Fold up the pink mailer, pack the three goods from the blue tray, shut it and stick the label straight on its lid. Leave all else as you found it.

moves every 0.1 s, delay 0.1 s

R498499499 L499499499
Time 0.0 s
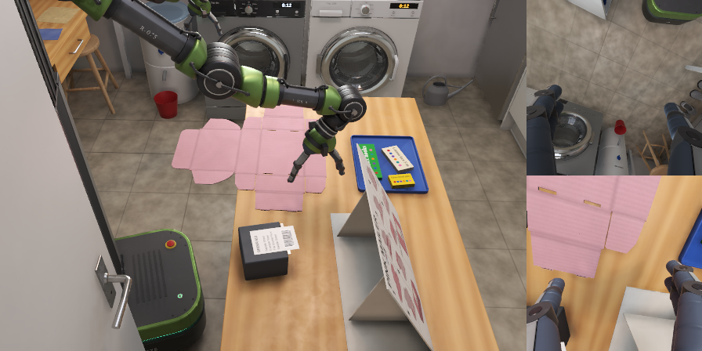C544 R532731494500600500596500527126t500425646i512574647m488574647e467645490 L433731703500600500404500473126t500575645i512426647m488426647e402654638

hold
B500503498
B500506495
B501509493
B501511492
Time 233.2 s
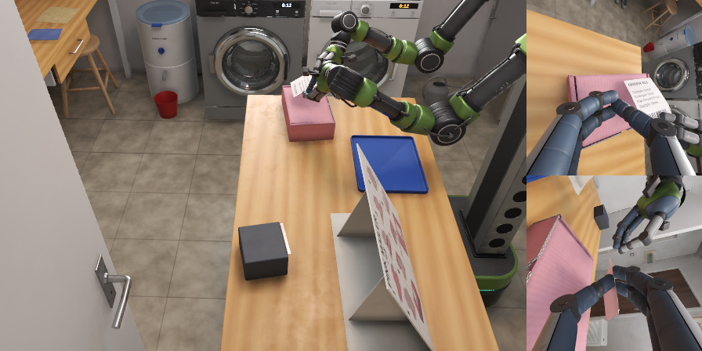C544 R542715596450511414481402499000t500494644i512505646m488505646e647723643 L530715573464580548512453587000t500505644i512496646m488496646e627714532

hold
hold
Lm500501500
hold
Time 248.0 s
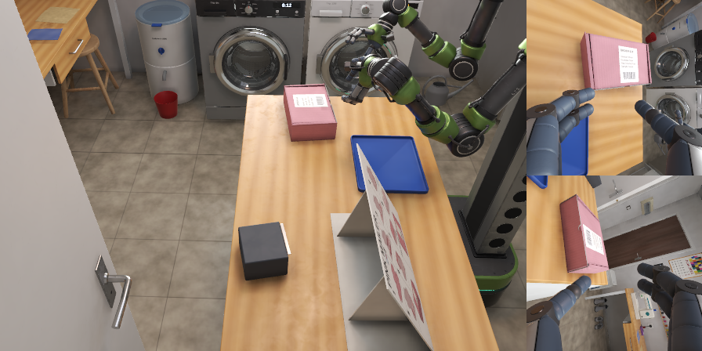C544 R576713635420518443471405511059t500461646i512538647m488538647e684733644 L560702558464580547512454588052t500535645i512467647m488466647e642723526

hold
hold
hold
hold
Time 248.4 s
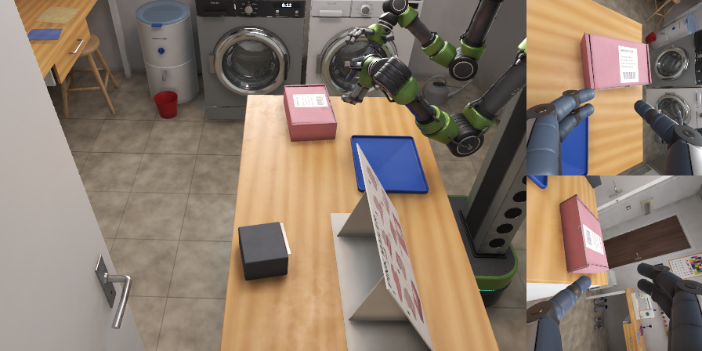C544 R576713635420518443471405511059t500461646i512538647m488538647e684733644 L560702558464580547512454588051t500535645i512467647m488467647e642723526

hold
hold
hold
hold
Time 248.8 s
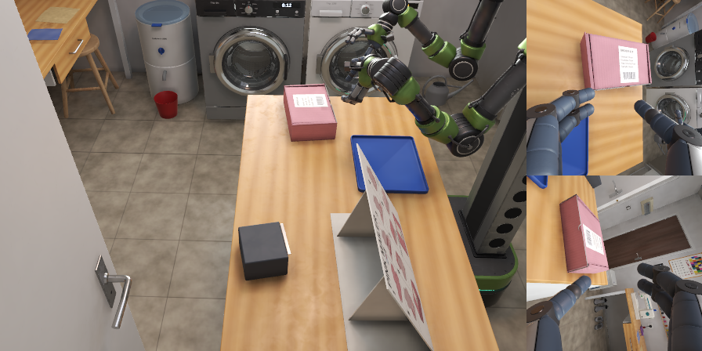C544 R576713635420518443471405511059t500461646i512538647m488538647e684733644 L560702558464580547512454588051t500535645i512467647m488467647e642723526

hold
hold
hold
hold
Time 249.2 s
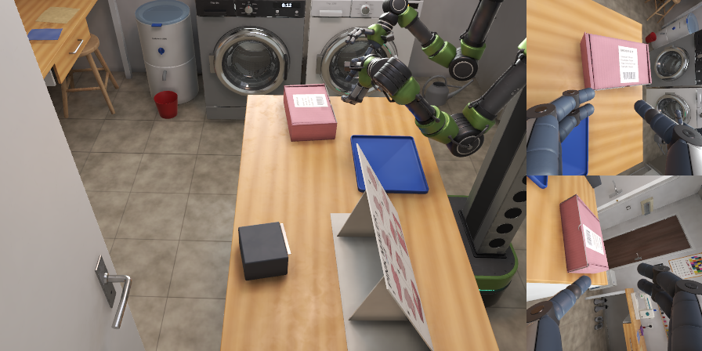C544 R576713635420518443471405511059t500461646i512538647m488538647e684733644 L560702558464580547512454588051t500535645i512467647m488467647e642723526

done
